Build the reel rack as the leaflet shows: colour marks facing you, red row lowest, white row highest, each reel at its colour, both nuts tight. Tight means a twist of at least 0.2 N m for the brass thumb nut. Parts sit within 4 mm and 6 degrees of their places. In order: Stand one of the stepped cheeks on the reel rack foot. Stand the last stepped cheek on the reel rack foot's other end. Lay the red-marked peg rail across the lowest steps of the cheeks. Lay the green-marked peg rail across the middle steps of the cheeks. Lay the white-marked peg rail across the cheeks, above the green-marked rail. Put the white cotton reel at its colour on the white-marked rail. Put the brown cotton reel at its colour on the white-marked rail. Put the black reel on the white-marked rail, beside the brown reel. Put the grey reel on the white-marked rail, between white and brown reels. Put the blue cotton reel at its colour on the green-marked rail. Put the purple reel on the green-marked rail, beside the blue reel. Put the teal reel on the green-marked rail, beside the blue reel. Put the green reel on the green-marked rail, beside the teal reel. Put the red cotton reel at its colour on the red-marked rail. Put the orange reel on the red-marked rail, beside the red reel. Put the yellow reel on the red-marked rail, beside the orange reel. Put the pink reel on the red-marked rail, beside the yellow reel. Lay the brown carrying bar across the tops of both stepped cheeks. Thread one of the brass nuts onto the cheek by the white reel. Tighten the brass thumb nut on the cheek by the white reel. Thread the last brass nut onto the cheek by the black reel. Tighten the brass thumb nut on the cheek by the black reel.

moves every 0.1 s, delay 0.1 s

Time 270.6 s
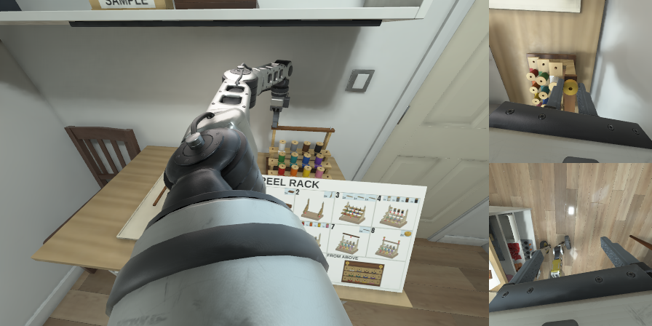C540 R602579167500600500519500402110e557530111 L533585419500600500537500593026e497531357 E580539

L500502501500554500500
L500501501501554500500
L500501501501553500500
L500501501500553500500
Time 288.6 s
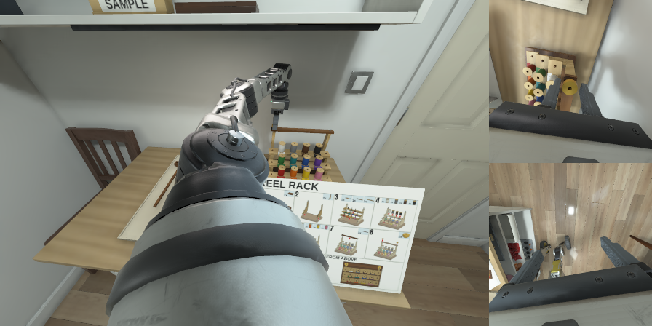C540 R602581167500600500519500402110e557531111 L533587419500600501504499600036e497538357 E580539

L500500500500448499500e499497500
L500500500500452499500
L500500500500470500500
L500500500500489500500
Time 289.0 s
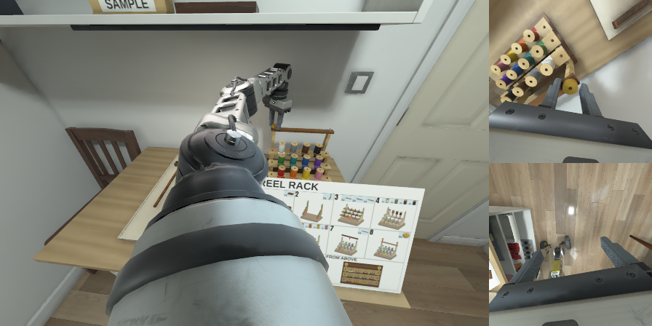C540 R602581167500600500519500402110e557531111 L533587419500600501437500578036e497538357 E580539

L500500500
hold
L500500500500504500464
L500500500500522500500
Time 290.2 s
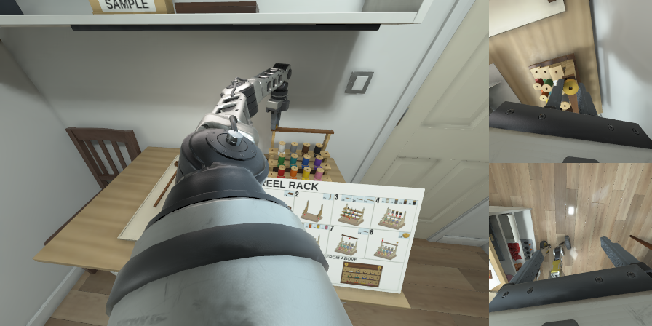C540 R602581167500600500519500402110e557531111 L533587419501600500562500578026e497538357 E580539

L500500500501552500500
L500500501501552500500
L500500501501552500500
L500500501501552500500e498496501
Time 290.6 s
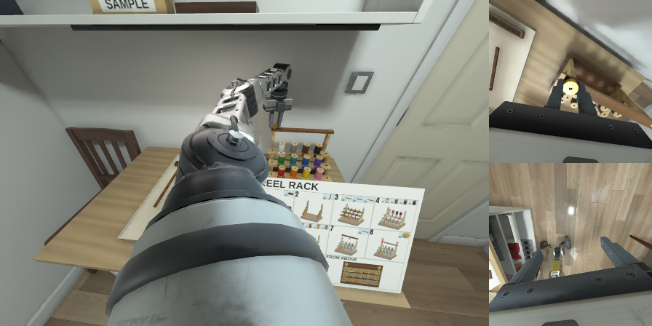C540 R602581167500600500519500402110e557531111 L533587419500600500599500511026e497538357 E580539

L500500501501552500500
L500500501501552500500
L501500501501552500500
L500500501501552500500
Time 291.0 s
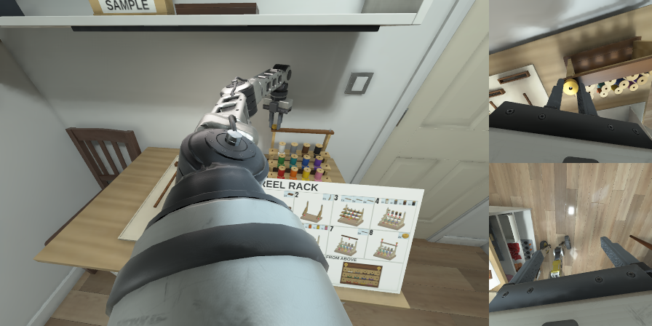C540 R602581167500600500519500402110e557532111 L533588419501600500572500430026e497538357 E580539

L500500501501552501500
L500500501501552501500
L500500501501552500500
L500500501501552500500
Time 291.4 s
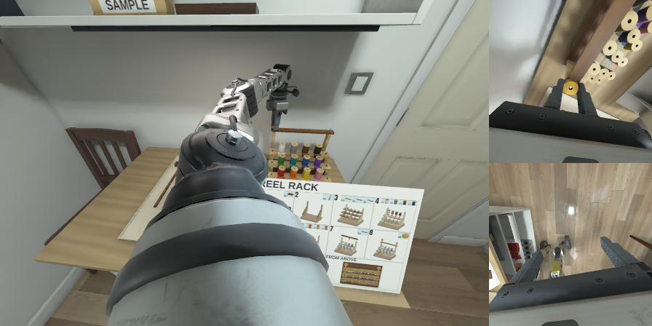C540 R602581167500600500519500402110e557532111 L533588419500600500511500401026e497538357 E580539

L500500501501552500500
L501500501501552500500
L501500501501552500500
L501500501501552500500
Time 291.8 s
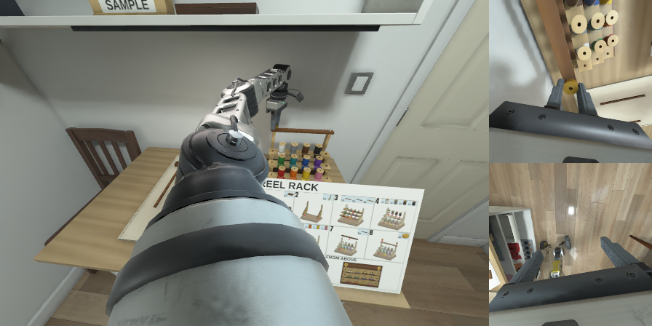C540 R602581167500600500519500402110e557532111 L533588419500600499430500428026e498538357 E580539

L501500500501553500500
L500500500501553500500
L500501500501548499500
L500501501500530499500
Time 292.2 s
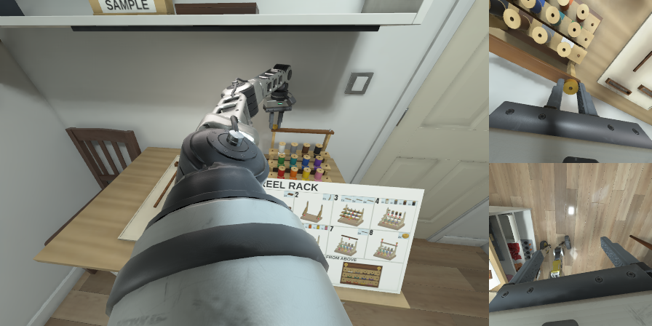C540 R602581167500600500519500402110e557532111 L533588419500600500401500489026e497538357 E580539

L501500500500511500500
L501500500
hold
L500500500500496500510
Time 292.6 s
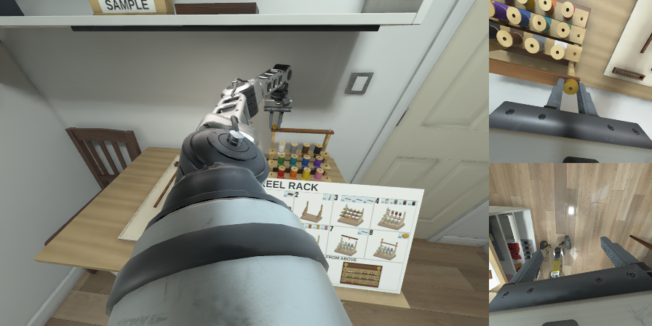C540 R602581167500600500519500402110e557532111 L533588419500600500400500507026e497538357 E580539

L500500500500478500500
L500500500500459499500
L500500500500450499500
L500500500500448500500
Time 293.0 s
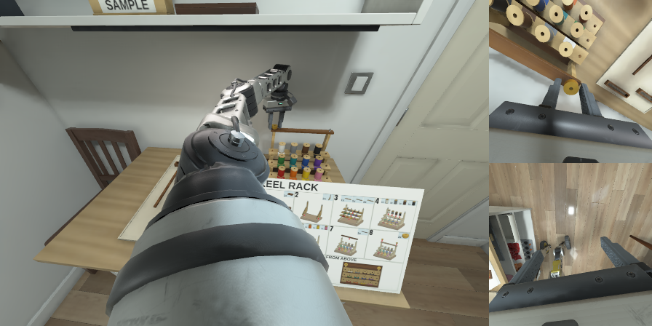C540 R602581167500600500519500402110e557532111 L533588419501600500406501466036e497539357 E580539

L500500500500448500500
L500500500500448500500
L500500500499448500500
L500500500499448500500
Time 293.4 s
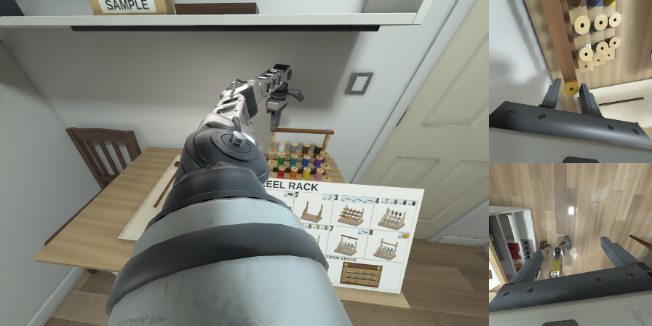C540 R602581167500600500519500402110e557532111 L533588419500600501458501409036e497539357 E580539

L500500500500448500500
L500501500500448500500
L500500500500448500500
L500500500500448500500
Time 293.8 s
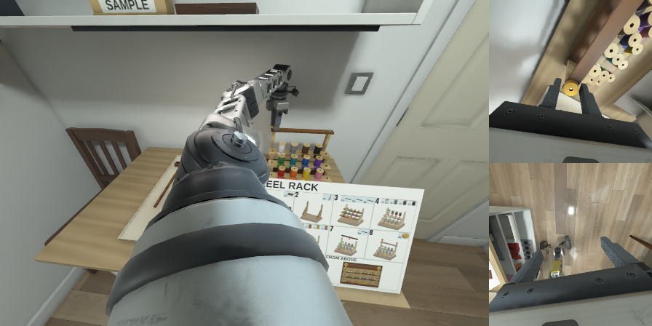C540 R602581167500600500519500402110e557532111 L533588419500600500544500410036e498540357 E580539

L500500500500448500500
L500500500500448500500e497497499
L500500499500448499500
L500500500500448499500
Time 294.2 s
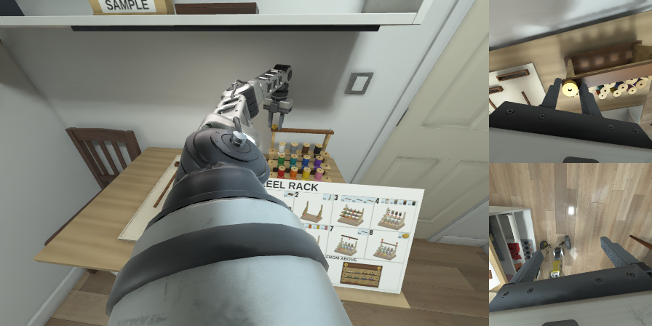C540 R602581167500600500519500402110e557532111 L533588419500600501591500458036e497539357 E580539

L500500500499448500500
L500500500499448500500
L500500500500448500500
L499500500500448500500
